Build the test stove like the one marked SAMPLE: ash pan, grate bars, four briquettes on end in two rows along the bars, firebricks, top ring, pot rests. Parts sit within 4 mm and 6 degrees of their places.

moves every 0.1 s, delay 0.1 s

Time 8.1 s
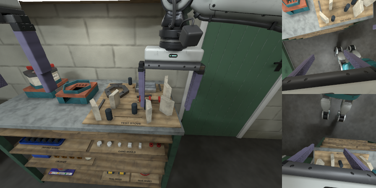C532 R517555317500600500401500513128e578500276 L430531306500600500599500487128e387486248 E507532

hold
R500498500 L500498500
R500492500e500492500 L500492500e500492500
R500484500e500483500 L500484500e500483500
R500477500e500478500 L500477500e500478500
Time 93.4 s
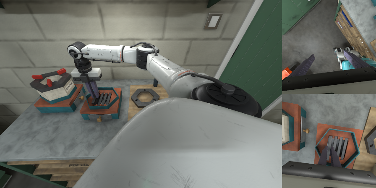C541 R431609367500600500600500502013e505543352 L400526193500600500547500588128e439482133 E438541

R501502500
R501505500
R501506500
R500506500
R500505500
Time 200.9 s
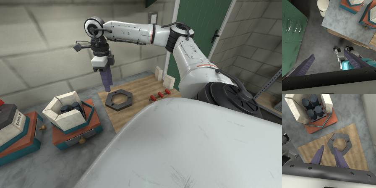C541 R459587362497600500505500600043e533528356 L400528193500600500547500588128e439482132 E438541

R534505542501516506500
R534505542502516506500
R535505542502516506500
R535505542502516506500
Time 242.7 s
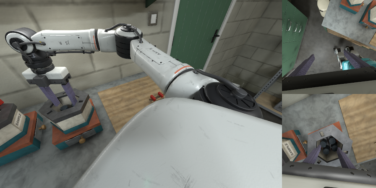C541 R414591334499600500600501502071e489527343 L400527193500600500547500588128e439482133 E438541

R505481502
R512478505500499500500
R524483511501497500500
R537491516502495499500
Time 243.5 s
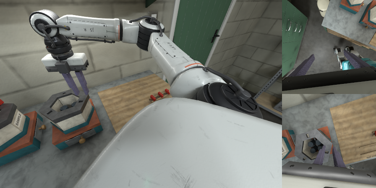C541 R434581343499600504599501512031e509524352 L400527193500600500547500588128e439482133 E438541

R547506521502493499500
R546511521502494499500
R545516520502494499500
R545520520502494500500
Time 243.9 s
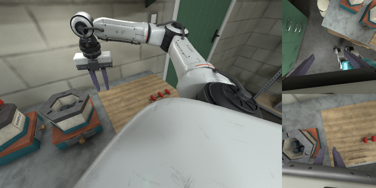C541 R455583353498600507598501522031e531528356 L400527193500600500547500588128e439482133 E438541

R545521520502494500500
R544521520502494500500
R544522520502494500500
R544521520502494500500
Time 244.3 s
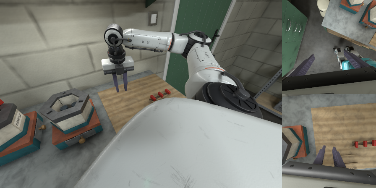C541 R475592361496599510595500531031e552535353 L400527193500600500547500588128e439482133 E438541

R544521519502494500500
R544521519502494500500
R544522520502493500500e538512475
R544521520502493501500
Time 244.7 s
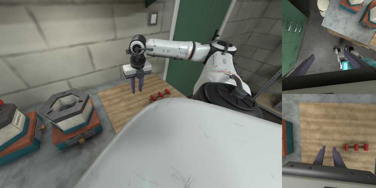C541 R495602370495599513592500540031e572540345 L400527193500600500547500588128e439482133 E438541

R542520519502494501500
R540520517502495500500
R530514513502496500500
R519509509501497500500
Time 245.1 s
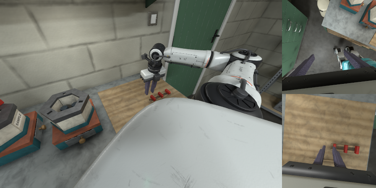C541 R515612379492599515587500549031e587544332 L400527193500600500547500588128e439482133 E438541

R509504504
R502501501
hold
hold
hold
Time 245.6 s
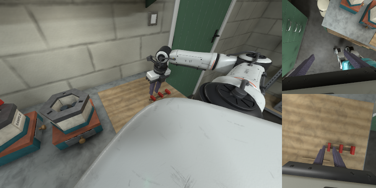C541 R519614380491598515586499551031e588544331 L400527193500600500547500588128e439482133 E438541

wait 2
R500506500e501504499
R500513501
R500519502
R500522501
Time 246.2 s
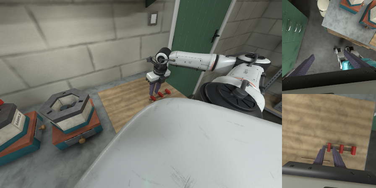C541 R519617381492598515586500551031e588545331 L400527193500600500547500588128e440482133 E438541

R500520501
R500516500
R500510500500500501500
R500505500
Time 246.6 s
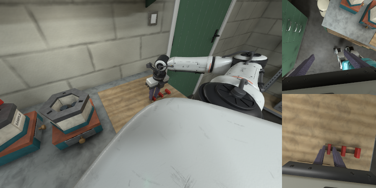C541 R519625381492598515586499551031e587544332 L400527193500600500547500588128e440482133 E438541

R501502500
hold
hold
R500500500500500500469
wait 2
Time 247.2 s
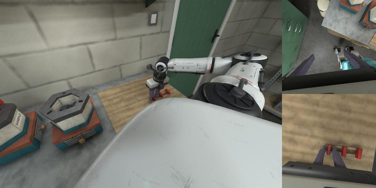C541 R519626381491598515586500551031e587544332 L400527193500600500547500588128e439482133 E438541

hold
hold
hold
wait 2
R500495500
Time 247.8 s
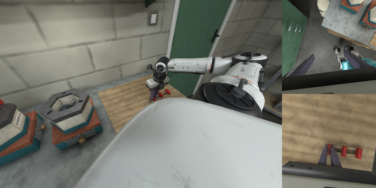C541 R519626381491598515586500551013e587544332 L400527193500600500547500588128e439482133 E438541

R499489500
R495481497500498500500e499503500
R488475494500496500500e499503501
R477473488500492500500e492500508
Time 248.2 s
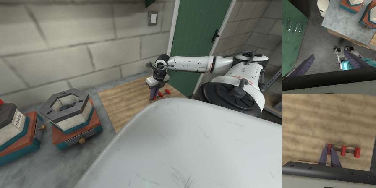C541 R517620380490598515585500553013e587545332 L400527193500600500547500588128e439482133 E438541

R466474482500488500500
R459475479500486500500
R456475477499485500500
R455476477500485500500
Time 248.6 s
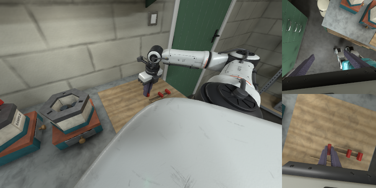C541 R502609372488598513574500567013e579543340 L400527193500600500547500588128e439482133 E438541

R455476477500485500500
R455475476500485500500
R456475477500485500500
R456476477499484500500
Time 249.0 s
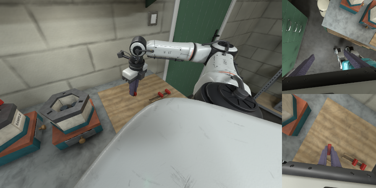C541 R484600363486598511559499581013e568539347 L400527193500600500547500588128e439482133 E438541

R455476477499484501500
R456476477500485501500e458482511
R456476477500485501500e457482509
R456474477500485501500e455484506
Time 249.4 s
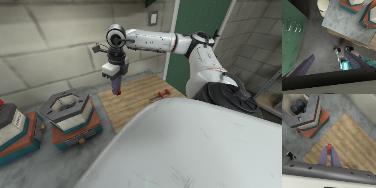C541 R465589353484599507538500592013e550533354 L400527193500600500547500588128e440482133 E438541

R456477476500485500500e455484503
R455480476500484500500e454483499
R455486476500484501500
R459495479500486501500
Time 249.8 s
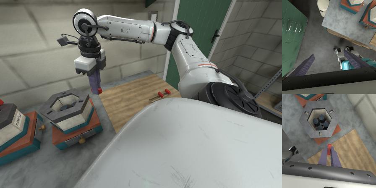C541 R445579343484599502515500599013e529526355 L400527193500600500547500588128e439482133 E438541

R467503483500489501500
R480507489500493501500
R491508495500497501500
R498505499
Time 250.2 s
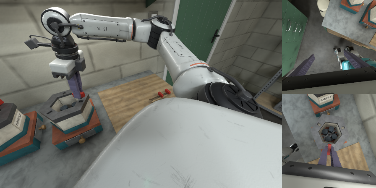C541 R431579335483599500498500600013e515524353 L400527193500600500547500588128e440482133 E438541

hold
hold
R500500500
hold
hold
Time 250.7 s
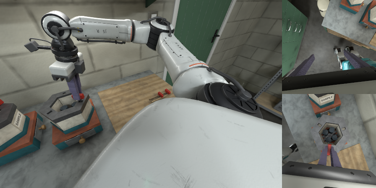C541 R430580335482598499497500600013e514524353 L400527193500600500547500588128e440482133 E438541

hold
R500502500
R500504500
R501505500
R500505500
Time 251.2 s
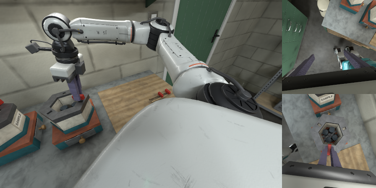C541 R430582335482598500497500600013e514525353 L400527193500600500547500588128e440482133 E438541

R500505500
R500505500
R500505500
R500504500
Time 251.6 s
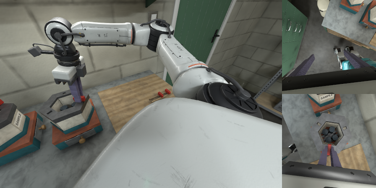C541 R430584335482598500497500600013e515526354 L400527193500600500547500588128e440482133 E438541

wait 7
R500501500500500500511
hold
hold
hold
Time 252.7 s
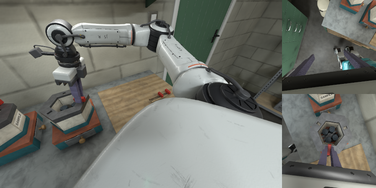C541 R430585335482598500497500600013e515526354 L400527193500600500547500588128e439482133 E438541

hold
hold
R500496500
R500491500
R502484501500500500506
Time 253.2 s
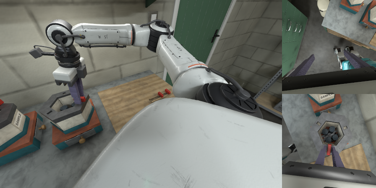C541 R430585335482598500498500600024e515526354 L400527193500600500547500588128e440482133 E438541

R507477503500501500500
R516479509500504500500
R530488517500508501500
R540497522500511502500
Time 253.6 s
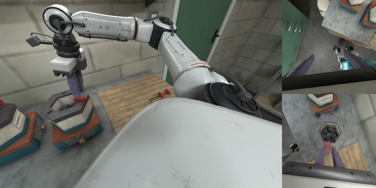C541 R434576337482598500500500600030e518524354 L400527193500600500547500588128e440482133 E438541

R544506524500512502500e551510504
R545512525500512501500e550511500
R545515525500512501500
R546517525500512501500
